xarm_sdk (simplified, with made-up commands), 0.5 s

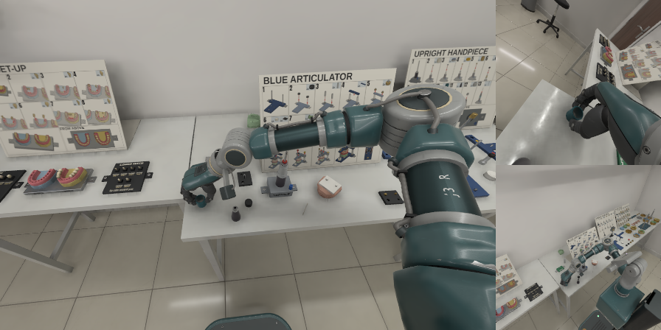R 442 96 26, 0 5 -100, 8 100 5, 22, tips 15 29 124, 24 66 126, 6 66 125, -10 40 64, -21 39 57. Base. Head -6 49. Camera 131 -10 520, 65 -6 -75, -10 -100 0
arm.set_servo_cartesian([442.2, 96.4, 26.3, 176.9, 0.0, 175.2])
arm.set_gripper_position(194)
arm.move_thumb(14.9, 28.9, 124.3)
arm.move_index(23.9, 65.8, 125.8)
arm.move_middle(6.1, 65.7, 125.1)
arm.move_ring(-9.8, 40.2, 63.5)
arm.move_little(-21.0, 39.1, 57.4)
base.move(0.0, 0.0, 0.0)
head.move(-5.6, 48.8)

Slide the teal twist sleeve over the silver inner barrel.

arm.set_servo_cartesian([442.4, 92.9, 57.3, 176.9, 0.0, 175.0])
arm.set_gripper_position(60)
arm.move_thumb(16.2, 39.4, 121.8)
arm.move_index(22.8, 59.2, 124.1)
arm.move_middle(6.1, 61.0, 123.8)
arm.move_ring(-9.7, 40.2, 58.4)
arm.move_little(-20.7, 39.9, 53.4)
